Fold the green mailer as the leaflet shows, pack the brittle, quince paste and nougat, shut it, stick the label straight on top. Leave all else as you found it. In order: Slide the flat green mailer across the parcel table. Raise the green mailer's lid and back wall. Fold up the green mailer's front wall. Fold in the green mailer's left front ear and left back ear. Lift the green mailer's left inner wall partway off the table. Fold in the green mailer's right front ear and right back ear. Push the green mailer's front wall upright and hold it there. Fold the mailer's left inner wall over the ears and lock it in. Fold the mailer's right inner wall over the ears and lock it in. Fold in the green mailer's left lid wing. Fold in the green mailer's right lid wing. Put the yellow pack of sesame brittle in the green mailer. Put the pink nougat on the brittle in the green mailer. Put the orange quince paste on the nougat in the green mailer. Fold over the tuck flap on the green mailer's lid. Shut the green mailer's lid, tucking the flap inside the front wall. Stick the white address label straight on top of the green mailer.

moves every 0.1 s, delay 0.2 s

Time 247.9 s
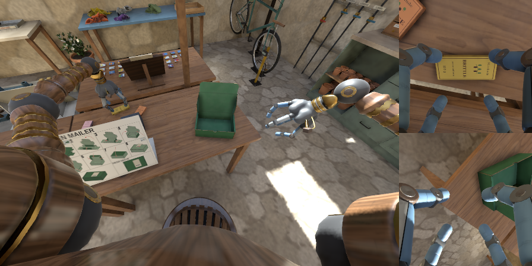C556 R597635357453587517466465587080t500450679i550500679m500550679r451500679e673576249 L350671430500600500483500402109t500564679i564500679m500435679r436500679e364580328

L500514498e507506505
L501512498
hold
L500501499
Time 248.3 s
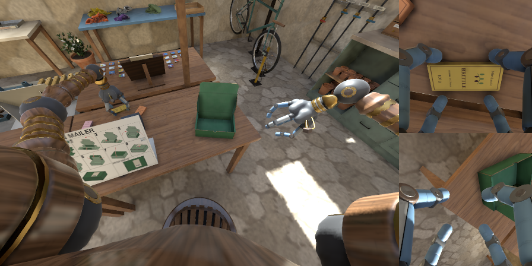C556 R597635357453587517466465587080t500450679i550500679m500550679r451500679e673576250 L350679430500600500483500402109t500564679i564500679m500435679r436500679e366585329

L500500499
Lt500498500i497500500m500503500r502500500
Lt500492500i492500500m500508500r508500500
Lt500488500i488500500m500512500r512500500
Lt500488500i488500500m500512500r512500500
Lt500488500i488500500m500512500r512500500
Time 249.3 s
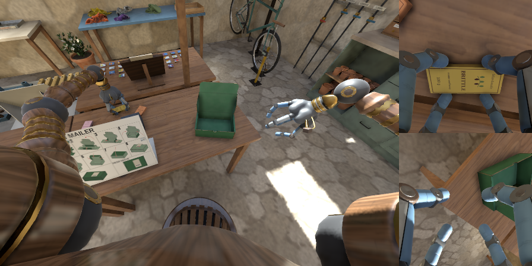C556 R597635357453587517466465587080t500450679i550500679m500550679r451500679e673576250 L350680430500600500483500402081t500550679i551500679m499450679r448500679e366586329

Lt500486496i484499494m502517494r518501494
Lr517502495
Lt500489496r516503495
L500498499i487496496r516505496
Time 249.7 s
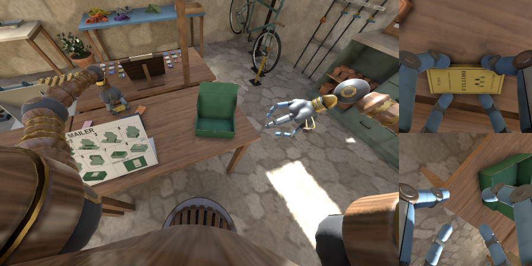C556 R597635357453587517466465587080t500450679i550500679m500550679r451500679e673576250 L350680430500600500483500402077t500549678i549502678m498451678r450499678e367586329

L500494499m504515496
L500489499t500490497i487495496r515506495
L500484499
L501479499
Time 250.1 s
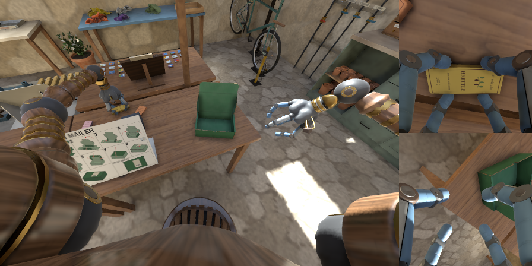C556 R597635357453587517466465587080t500450679i550500679m500550679r451500679e673576249 L350679430500600500483500402076t500548678i548502678m498453678r451498678e366585329

L501474498i487494496m504514495r515507495
L500470498
L500468499e499482503
L501469499i487493496m505514495r515508495
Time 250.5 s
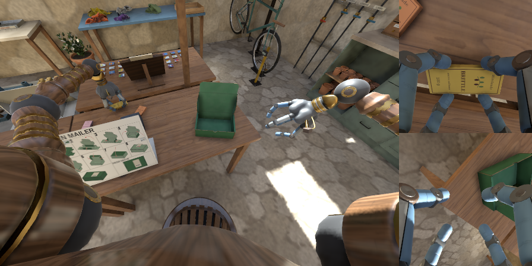C556 R597635357453587517466465587080t500450679i550500679m500550679r451500679e673576249 L350670430500600500483500402076t500548678i548502678m498453678r451498678e364581328

L500479499
hold
Li487492496m506514496r515509495
hold
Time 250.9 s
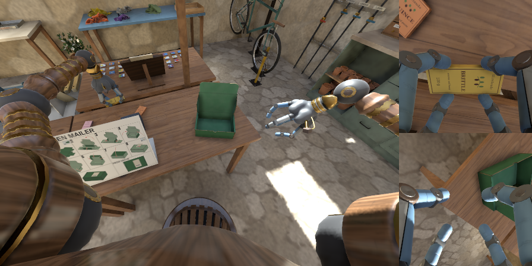C556 R597635357453587517466465587080t500450679i550500679m500550679r451500679e673576250 L350660430500600500483500402076t500548678i548502678m498453678r451498678e362575327

hold
Li487492496r516510495
L500498498
L500498497
hold
Li487491496m507514496r516511495
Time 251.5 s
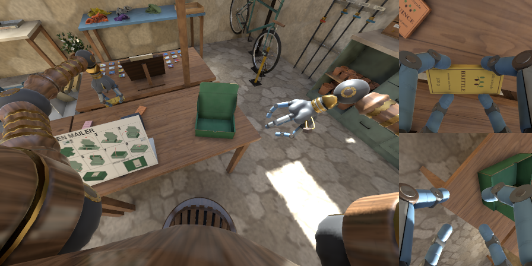C556 R597635357453587517466465587080t500450679i550500679m500550679r451500679e673576249 L350660430500600500483500402076t500548678i548502678m498453678r451499678e362575327

hold
hold
L509486496500501500500
L520476492500502500500
L533480487500503500500i487490496m508514495e490488490
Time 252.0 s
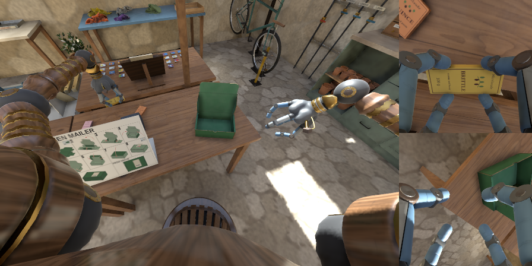C556 R597635357453587517466465587080t500450679i550500679m500550679r451500679e673576249 L350660430500600500483500402076t500548678i548501678m498453678r451499678e361575326

L543491483500505499500e490493489
L547496482500505499500
L547497482500505500500
L548497483499506499500e499499498
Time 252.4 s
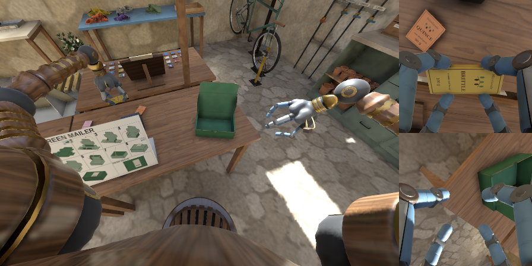C556 R597634357453587517466465587080t500450679i550500679m500550679r451500679e673576250 L363652425500600501478500402076t500548678i548501678m498453678r451499678e356570321

L548498482499505499500i487489496m509514496e501500501
L548498482499505499500e502501502
L548498482499506499500e504501505
L548497483500506499500e505498507
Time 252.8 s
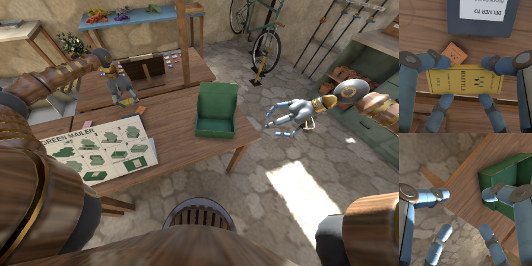C556 R597635357453587517466465587080t500450679i550500679m500550679r451500679e673576250 L384652418499600501470500404076t500548678i548501678m498453678r451499678e353570318

L548497483500505499500t499490497m510515495
L547497482499505499500
L547496482499505499500e510500512
L547497482499505500500e512499514
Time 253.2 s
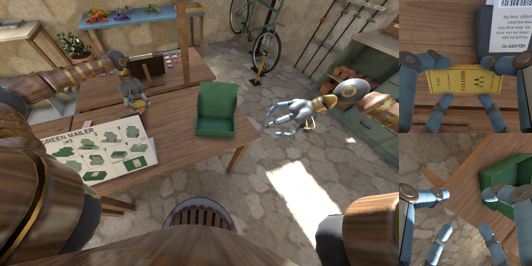C556 R597634357453587517466465587080t500450679i550500679m500550679r451500679e673576250 L405651411500600501463501407076t500548678i548501678m498452678r451499678e354568319

L547497483500506500500e514500516
L547498482500506499500e514503515
L547497482500505499500t499490497m511515495e515502516
L546497481500505499500e518501518
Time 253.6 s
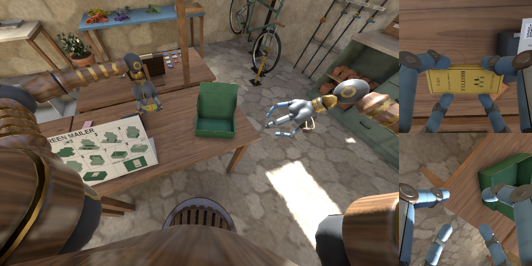C556 R597635357453587517466465587080t500450679i550500679m500550679r451500679e673576250 L426651403499600500455500410076t500548678i548501678m498452678r451499678e358569324

L545498479499505499500e517500517
L543497477499505499500
L541498474500505500500
L540498472500505500500
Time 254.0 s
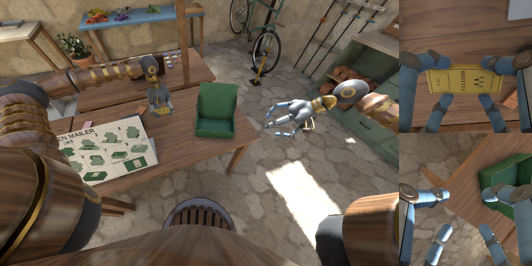C556 R597635357453587517466465587080t500450679i550500679m500550679r451500679e673576250 L446650395500600500449500414076t500548678i548501678m498452678r451499678e365568331

L538499469500506499500e516502513
L537499468499506499500e516501513
L536499468499505499500e520501515
L537500472500505500500
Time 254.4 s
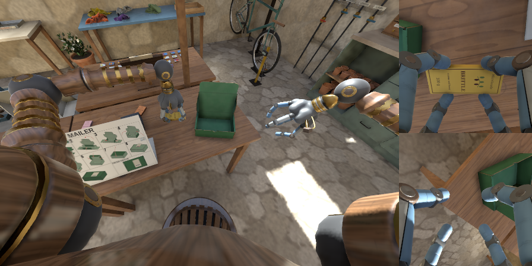C556 R597635357453587517466465587080t500450679i550500679m500550679r451500679e673576250 L464649383500600501442500419076t500548678i548501678m498452678r451499678e371569336

L539499479500505500500
L542498486499505499500
L543499492499505499500e537503521
L544499498500505500500e541502521
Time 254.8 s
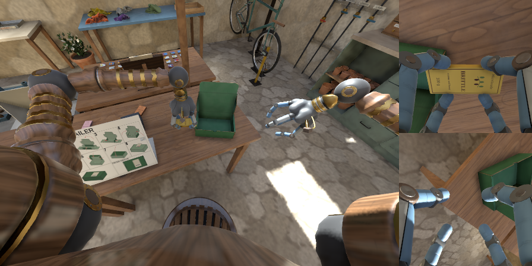C556 R597634357453587517466465587080t500450679i550500679m500550679r451500679e673576250 L481649372500600501436500423076t500548678i548501678m498452678r451499678e381569344

L546499503500505500500e544503520
L548499507500505499500e548501519
L548499509500506499500e546502516
L548499509501506499500e549501514
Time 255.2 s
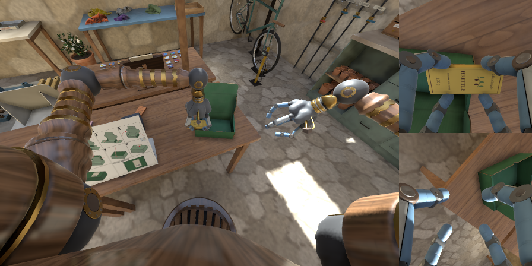C556 R597635357453587517466465587080t500450679i550500679m500550679r451500679e673576250 L501650371499600500430499429076t500548678i548501678m498452678r451499678e399571353

L544499508501505499500
L527499504
hold
hold
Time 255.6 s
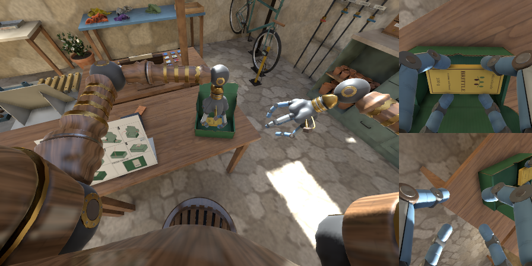C556 R596634357453587517466465587080t500450679i550500679m500550679r451500679e672576250 L522649375499600499424499435076t500548678i548501678m498452678r451499678e420570359

L497498499
hold
hold
L499499500
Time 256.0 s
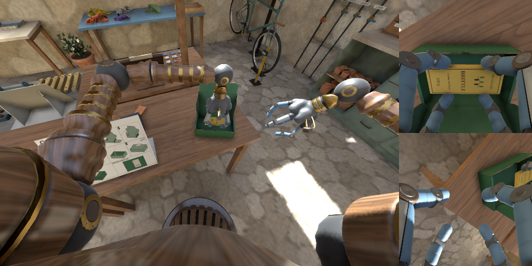C556 R596634357453587517466465587080t500450679i550500679m500550679r451500679e673576250 L525649376500600500424500435076t500548678i548501678m498452678r451499678e422570360

L498500500
hold
hold
hold
